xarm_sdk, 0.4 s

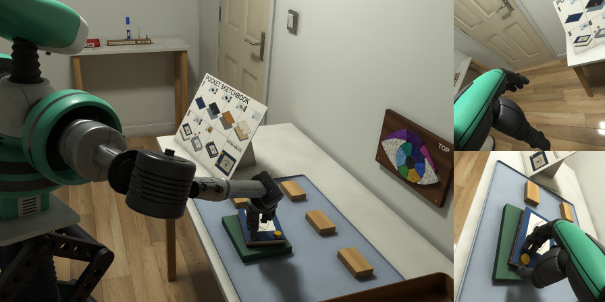R 395 -417 77, 0 0 -100, 75 66 0, 28, tips 15 26 125, 24 69 125, 7 69 125, -10 41 64, -22 40 57. L 382 457 387, 0 0 -100, -100 0 0, 96, tips 15 12 123, 21 -106 124, 4 -106 125, -13 -107 122, -28 -104 102. Base. Camera -329 -978 771, 66 60 -45, 69 -72 3
right.set_servo_cartesian([395.5, -417.4, 77.4, -179.9, -0.1, 131.3])
right.set_gripper_position(250)
right.move_thumb(15.0, 25.7, 124.6)
right.move_index(24.4, 68.9, 125.1)
right.move_middle(6.5, 68.9, 125.3)
right.move_ring(-9.9, 40.6, 63.8)
right.move_little(-21.6, 39.9, 56.9)
left.set_servo_cartesian([382.5, 457.4, 387.1, -179.8, -0.1, -90.1])
left.set_gripper_position(850)
left.move_thumb(15.0, 12.0, 123.1)
left.move_index(21.1, -105.7, 124.2)
left.move_middle(4.0, -106.2, 125.3)
left.move_ring(-12.6, -106.9, 121.5)
left.move_little(-28.1, -104.4, 102.2)
base.move(0.0, 0.0, 0.0)

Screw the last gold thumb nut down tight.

right.set_servo_cartesian([395.6, -416.3, 78.1, -179.5, 0.1, 181.6])
right.set_gripper_position(284)
right.move_thumb(15.2, 23.1, 124.3)
right.move_index(23.6, 70.1, 125.1)
right.move_middle(6.6, 69.8, 125.5)
right.move_ring(-10.2, 40.6, 65.5)
right.move_little(-21.4, 39.9, 58.4)
left.set_servo_cartesian([383.3, 457.2, 386.6, -179.9, -0.1, -90.1])
base.move(-0.1, -0.1, 0.0)
